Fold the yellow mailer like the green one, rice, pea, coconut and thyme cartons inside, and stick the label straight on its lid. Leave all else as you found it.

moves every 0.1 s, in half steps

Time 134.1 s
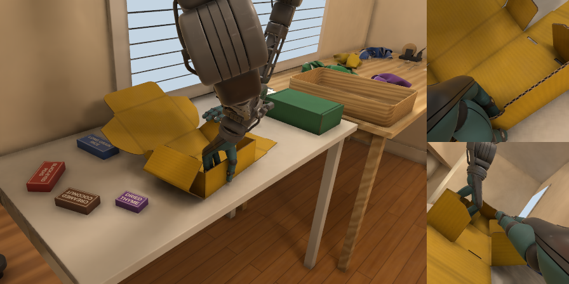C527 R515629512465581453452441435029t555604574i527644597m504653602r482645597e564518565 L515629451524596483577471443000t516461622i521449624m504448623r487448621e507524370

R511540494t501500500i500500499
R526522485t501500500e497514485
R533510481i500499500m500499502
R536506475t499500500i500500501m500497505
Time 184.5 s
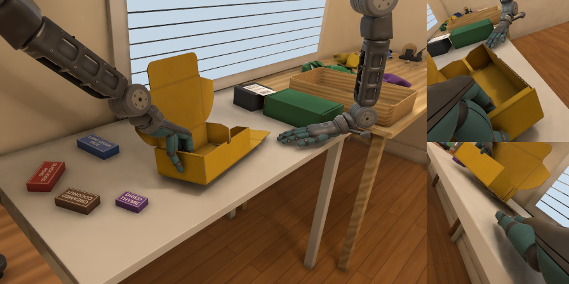C527 R585643510466594499406466498029t556604574i526643597m504654602r483645598e613519516 L488618447520596480436497423003t516465624i520446625m506447624r488448621e411507400

R502500498
hold
hold
hold
hold
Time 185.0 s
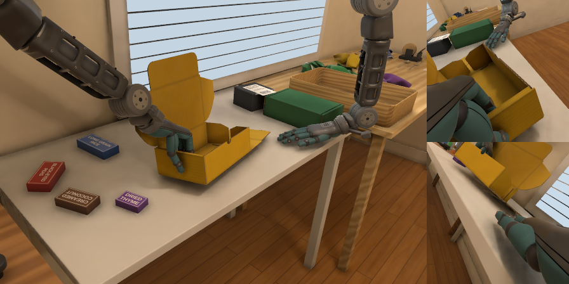C527 R585643510466594499406466498029t556604574i526643597m504654602r483645598e613519516 L488618447520596480436497423003t516465624i520446625m506447624r488448621e411507400

R502500500
hold
hold
Lt502468484m499510495r500502499
hold
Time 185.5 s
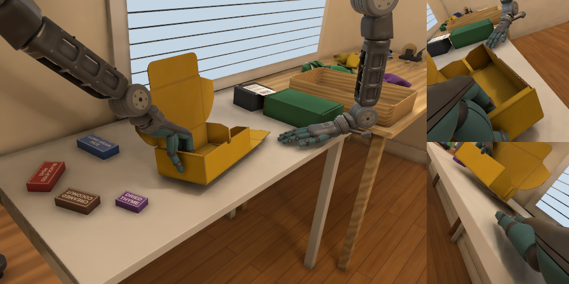C527 R585643510466594499406466498029t556604574i526643597m504654602r483645598e613519516 L488618447520596480436497423003t516465624i520446625m505447625r488448621e411507400

L500496502497500495500
L495494505494500490500
L492492509494498489500
L489492506492498490500
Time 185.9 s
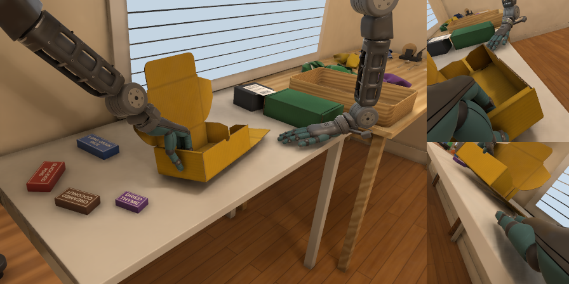C527 R585643510466594499406466498029t556604574i526643597m504654602r483645598e613519516 L487617448526594478436499423003t516465624i519446625m504447625r488448621e408504410

L492494500493500492500
hold
hold
hold
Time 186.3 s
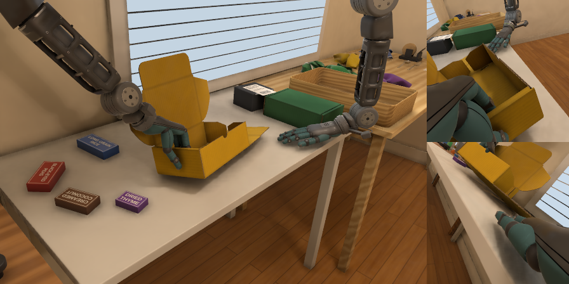C527 R585643510466594499406466498029t556604574i526643597m504654602r483645598e613519516 L487616447529592475436499423003t516465624i519446625m504447625r488448621e407501419

R470498498502510500500
R443498498500518500500
R437500497500514500500 Lt501468485i500522489
R448500503
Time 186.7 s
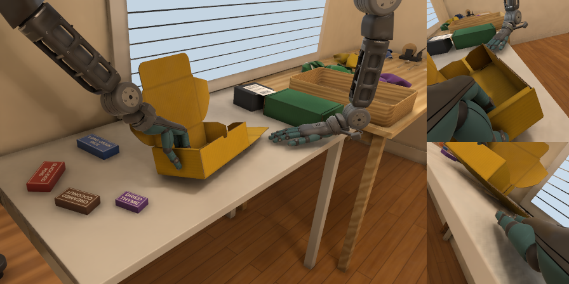C527 R576643510466594502406466506029t556604574i526643597m504654602r483645598e614518514 L487616447529592475436499423003t516465624i520446625m504447625r488448621e407501419

R454500504
R458500503 L504502501502500502500
R473500502 L511506498506500510500
L518512494511502517500
